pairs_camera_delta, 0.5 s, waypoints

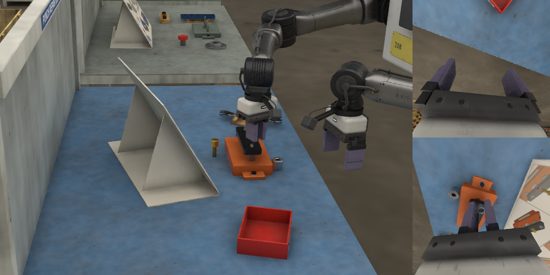R 131 -8 1707, -2 92 40, -84 20 -51, 16. L 304 38 1441, -2 92 39, -29 -38 88, 94. Base. Camera 787, 2 -92 -39

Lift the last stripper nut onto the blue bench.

R: position x=+4 y=+17 z=-27 rotation rx=-1.1 ry=+54.4 rz=+23.7 grip=-16 | L: position x=+0 y=+0 z=+0 | base forward=-1 left=+0 turn_left=-0.1
